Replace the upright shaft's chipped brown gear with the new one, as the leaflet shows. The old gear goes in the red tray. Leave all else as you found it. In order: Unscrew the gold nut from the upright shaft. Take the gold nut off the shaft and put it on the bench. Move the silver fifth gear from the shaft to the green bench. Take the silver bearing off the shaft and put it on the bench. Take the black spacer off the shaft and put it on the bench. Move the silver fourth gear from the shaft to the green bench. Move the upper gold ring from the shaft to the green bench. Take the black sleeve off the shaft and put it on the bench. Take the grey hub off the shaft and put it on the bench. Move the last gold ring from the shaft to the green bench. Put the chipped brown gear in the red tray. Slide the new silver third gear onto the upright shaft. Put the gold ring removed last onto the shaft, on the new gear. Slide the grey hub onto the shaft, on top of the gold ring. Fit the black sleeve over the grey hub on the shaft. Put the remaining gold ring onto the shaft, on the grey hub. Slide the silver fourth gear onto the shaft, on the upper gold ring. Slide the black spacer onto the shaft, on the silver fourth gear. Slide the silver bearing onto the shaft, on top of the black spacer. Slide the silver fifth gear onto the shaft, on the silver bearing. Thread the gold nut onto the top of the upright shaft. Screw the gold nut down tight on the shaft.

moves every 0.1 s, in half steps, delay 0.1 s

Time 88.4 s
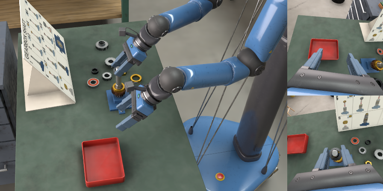C546 R474744521436574480471500596037e563711592 L480744459433574497496500600074e588714499

R509460479500492500500
R519480457500488500500
R528506438500486500500
R535528424500484500500
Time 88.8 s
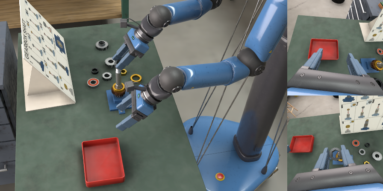C546 R476737515438574476465500594037e563710588 L480744459433574497496501600074e588714499

R535544424500484500500
R534556431498484501500
R530570442498484501500
R526578452500484500500
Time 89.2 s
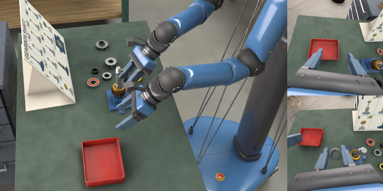C546 R484748498441574469454500589037e563708582 L480744459433574497496500600074e588714499

R519584464500484500500
R515588470498484501500
R510592478497484499500
R507592486499484498500
